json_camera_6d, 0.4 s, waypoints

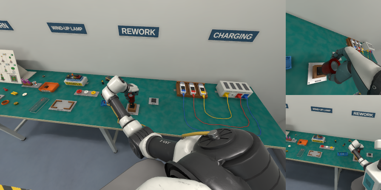R -81 8 808, 0 67 74, 62 -58 53, 43, tips 11 16 124, 25 73 125, 7 74 126, -10 43 56, -22 42 51. Base. Head -34 47. Camera 758, 0 -67 -74
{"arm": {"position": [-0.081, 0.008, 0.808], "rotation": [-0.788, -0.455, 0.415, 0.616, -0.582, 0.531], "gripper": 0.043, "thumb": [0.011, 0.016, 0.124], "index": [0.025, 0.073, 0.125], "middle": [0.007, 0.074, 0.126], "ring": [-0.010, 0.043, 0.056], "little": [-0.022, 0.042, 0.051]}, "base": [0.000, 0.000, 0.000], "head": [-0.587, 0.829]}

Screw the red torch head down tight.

{"arm": {"position": [-0.080, 0.009, 0.807], "rotation": [-0.702, -0.525, 0.481, 0.712, -0.518, 0.474], "gripper": 0.028, "thumb": [0.021, 0.053, 0.113], "index": [0.022, 0.054, 0.121], "middle": [0.005, 0.054, 0.118], "ring": [-0.010, 0.043, 0.056], "little": [-0.021, 0.041, 0.052]}, "base": [0.000, 0.000, 0.000], "head": [-0.587, 0.829]}
